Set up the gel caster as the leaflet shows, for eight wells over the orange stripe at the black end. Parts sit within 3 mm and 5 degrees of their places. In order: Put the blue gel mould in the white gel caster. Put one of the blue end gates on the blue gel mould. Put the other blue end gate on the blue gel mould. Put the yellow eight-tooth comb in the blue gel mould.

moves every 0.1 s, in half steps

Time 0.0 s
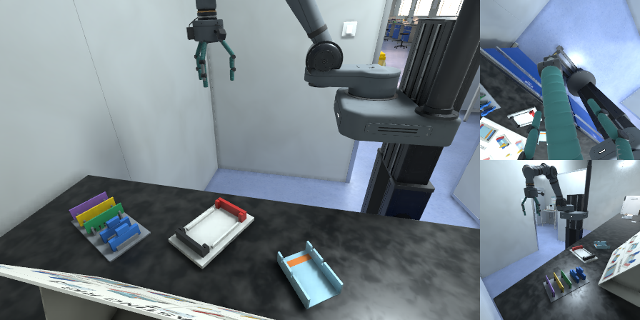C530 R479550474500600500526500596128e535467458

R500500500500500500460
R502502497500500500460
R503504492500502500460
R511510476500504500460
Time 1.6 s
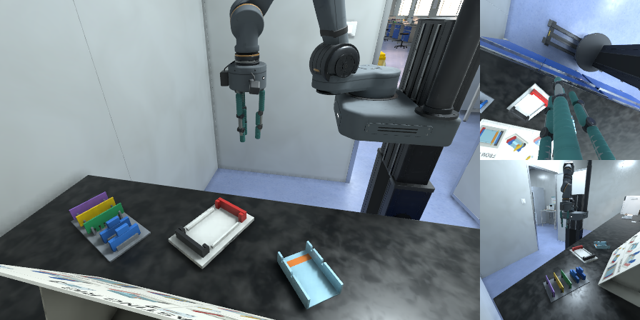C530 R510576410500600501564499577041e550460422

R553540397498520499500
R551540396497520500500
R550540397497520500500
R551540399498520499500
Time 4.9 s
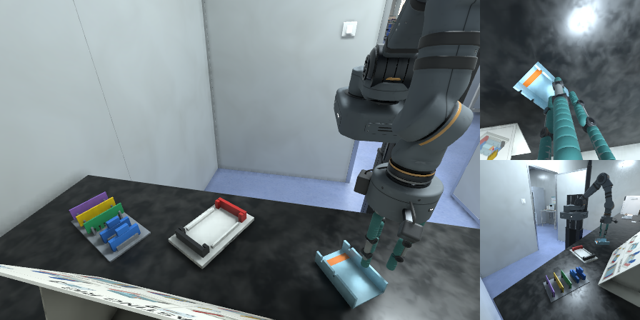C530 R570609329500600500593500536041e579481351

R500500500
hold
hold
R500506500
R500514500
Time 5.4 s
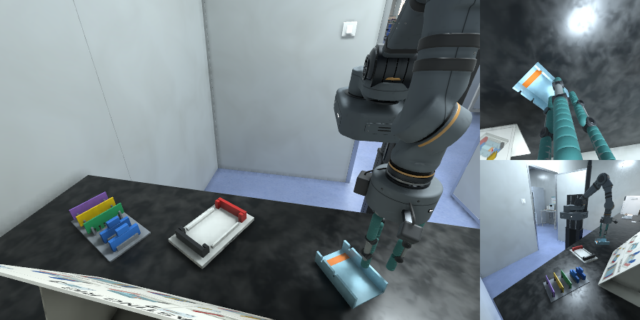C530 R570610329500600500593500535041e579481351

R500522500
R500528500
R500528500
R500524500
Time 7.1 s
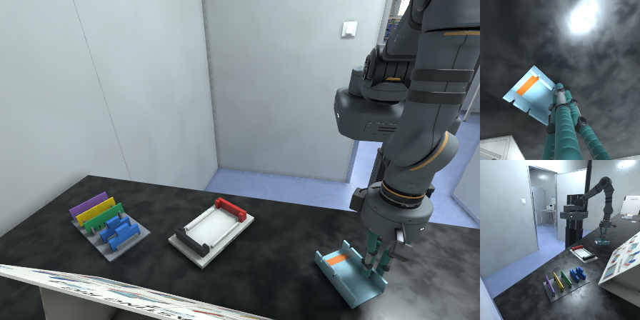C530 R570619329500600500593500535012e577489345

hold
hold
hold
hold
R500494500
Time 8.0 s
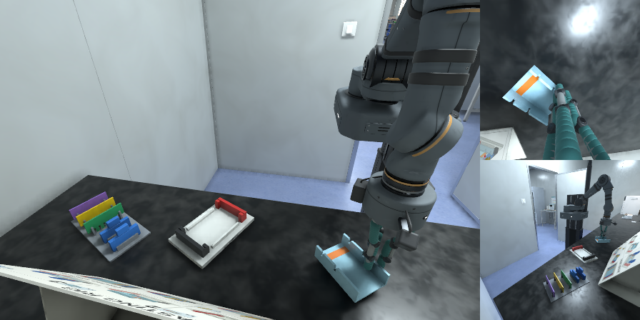C530 R570612329500600500591500541011e578483349

R486454525501452498500
R480470533501434498500
R477488538502422501500
R474498541502418501500
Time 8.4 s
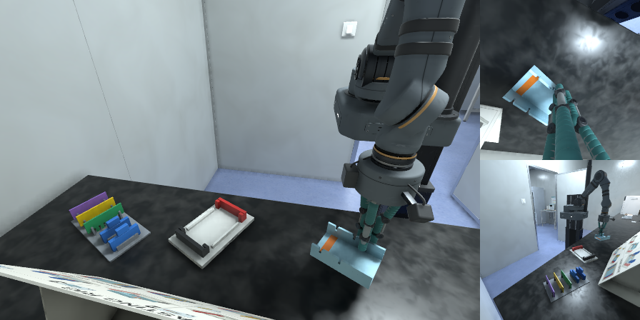C530 R566605336500600500562500579011e574476357

R474500541503418500500
R474500541501416498500
R476500542500416500500
R476498542500416500500
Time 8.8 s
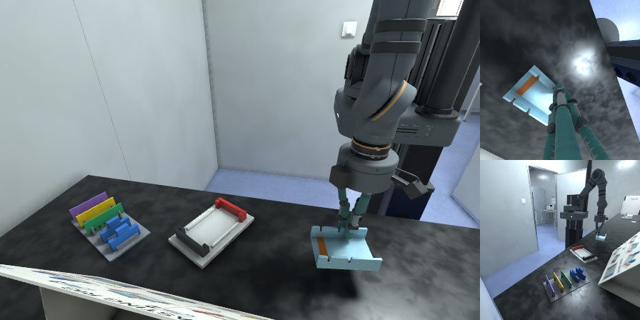C530 R561605346500600500502500600011e568475362

R476498542500416500500
R475502539500420500500
R477502538500424500500
R482502531500436500500
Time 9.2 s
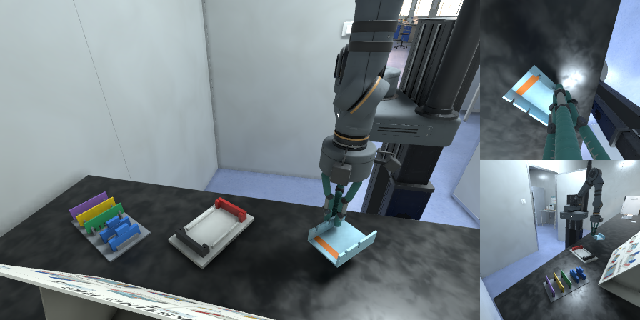C530 R555605354500600500443500582011e562474368

R486502525502452501500
R492502514502472501500
R496502505500488500500
R499500502500494500500
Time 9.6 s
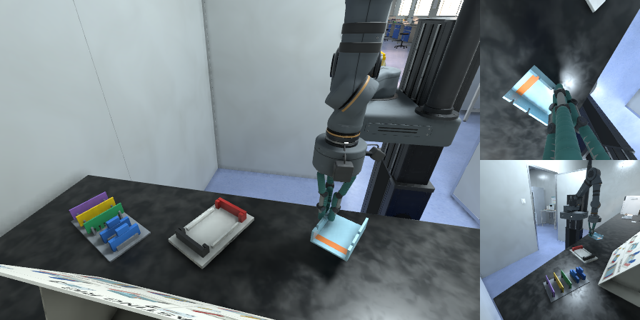C530 R553606358500600500425500566011e559474370

hold
hold
hold
hold
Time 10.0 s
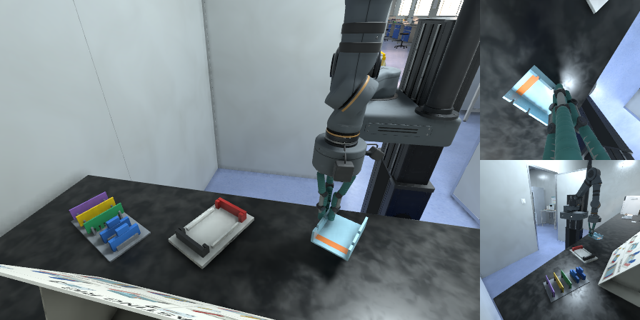C530 R553606358499600500424499565011e560474370

B506500500
B516500500
B528500500
B538500500
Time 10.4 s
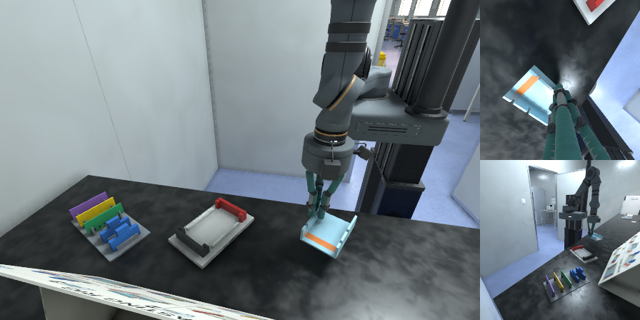C530 R545605360499600500424499565011e553474371

R496502502500500497500 B547500500
B554500500
B559500500
B563500500
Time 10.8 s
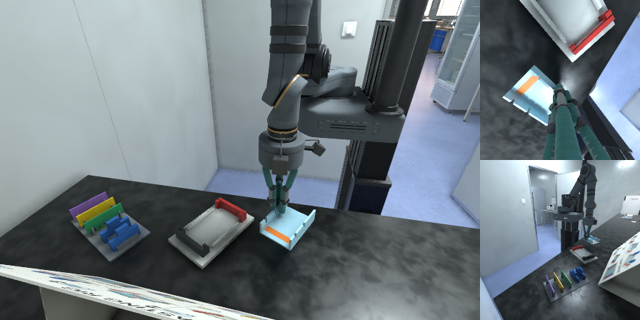C530 R521606367500600500424500565011e530474378

B565500500
B564500500
B561500500
B556500500
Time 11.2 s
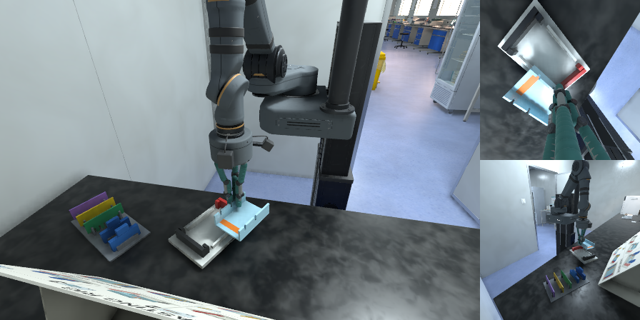C530 R494606374500600500424500565011e503474385

B550500500
R503498500499500502500 B542499500
B533499500
B522501500
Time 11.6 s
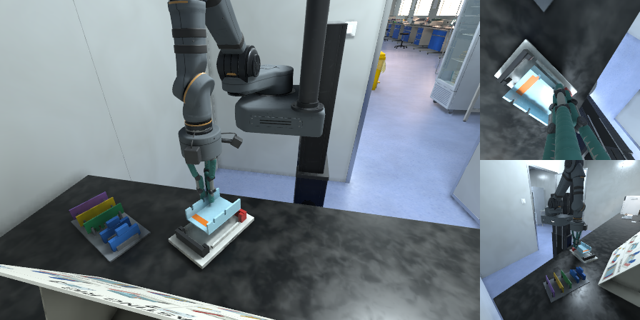C530 R477606379500600499424500565011e484474391

B511501500
R502500497
hold
hold
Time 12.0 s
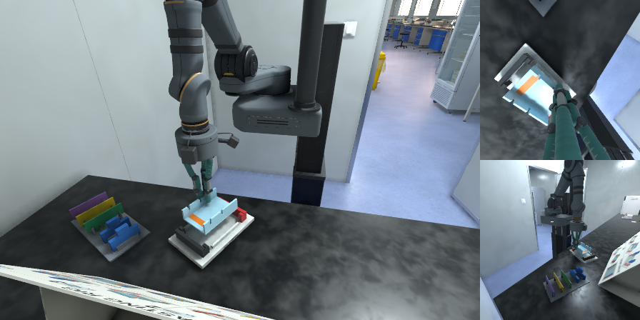C530 R476606379500600500424500565011e482474391

hold
hold
hold
hold
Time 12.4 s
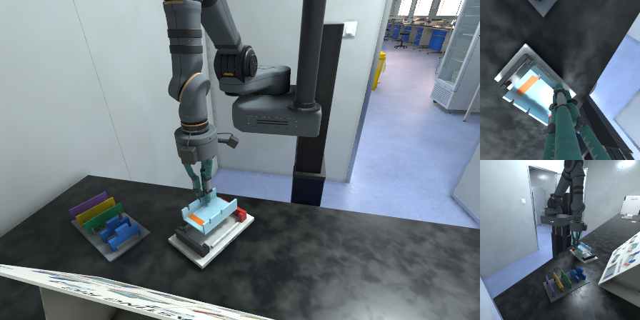C530 R476606379500600500424500565011e482474391

hold
hold
R501500496
R502500491
R502500487
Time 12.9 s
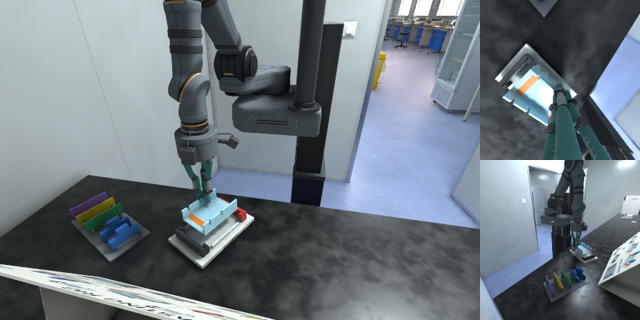C530 R476606378500600500424500565011e482474390

R502502484
R502512487
R502522494
R500524497
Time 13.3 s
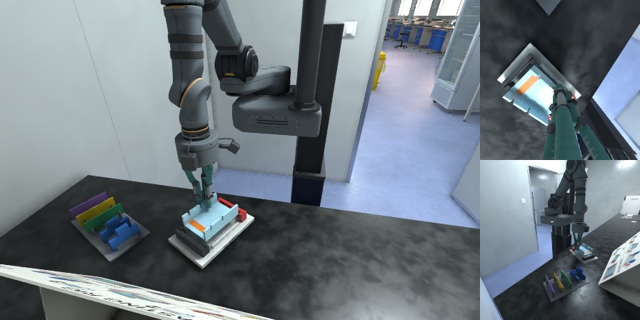C530 R476608376500600500424500565011e482477387

R500524500
R500522500
R500520500e492518494
R500514500e493514500
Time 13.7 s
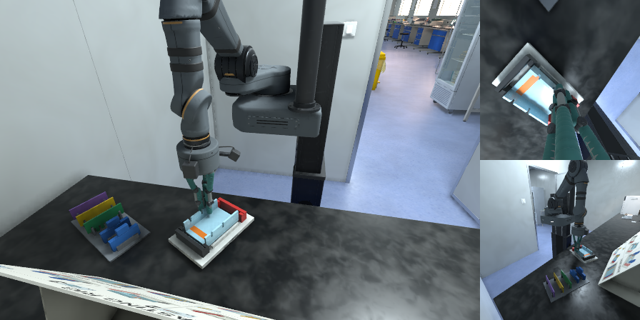C530 R476614375500600500424500565011e480481384

R500510500e494508501
Re496506502
hold
R500502500500500500500
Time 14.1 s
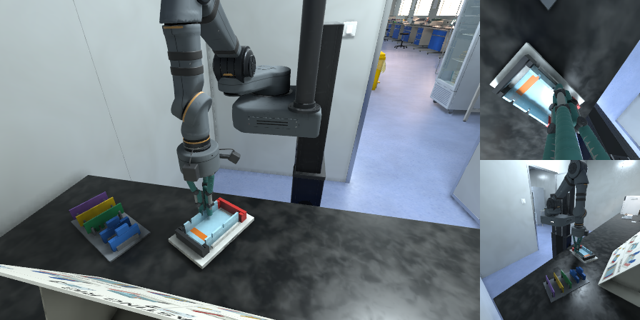C530 R476615375500600500424500565011e480483384

hold
R500502500500500500513e498502506
Re498502506
hold
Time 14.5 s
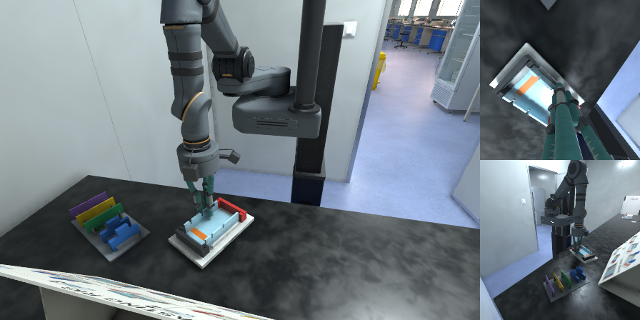C530 R476615375500600500424500565020e480483385

hold
hold
hold
R500492500
R500482500
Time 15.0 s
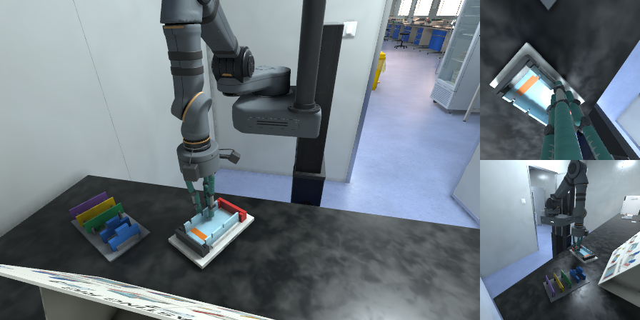C530 R476614375500600500424500565024e480482385

R497464500
R490450497500500500512
R470456490
R446470482
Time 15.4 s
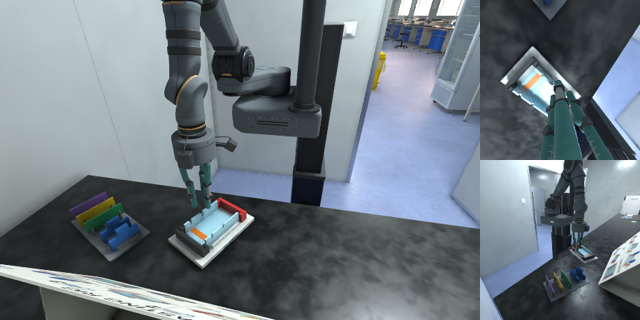C530 R473605375500600499424500565031e481476392

R419486471501498498500
R401498465
R391502462500498500500
R389500461
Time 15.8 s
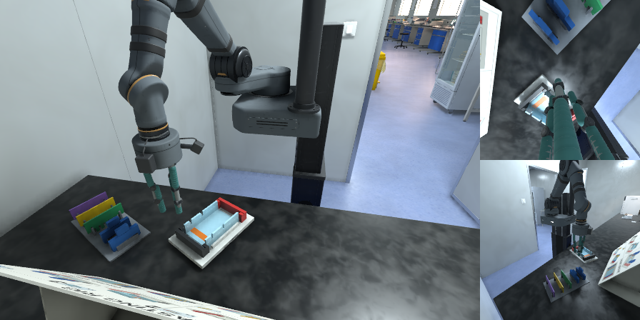C530 R453604368501600500423501564036e469480394

R389500461499498502500
R393500462
R410500470499498504500
R432500477
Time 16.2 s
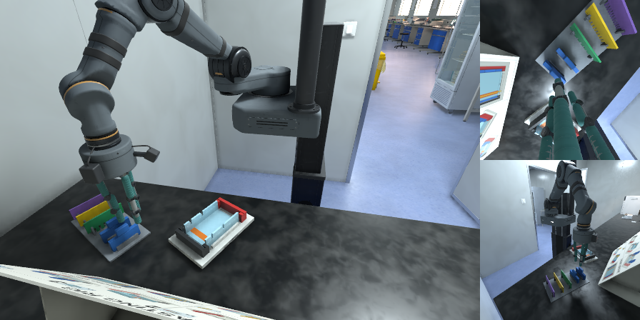C530 R430604360501600501422501563036e458490393

R459498484
R479498492499500502500
hold
hold
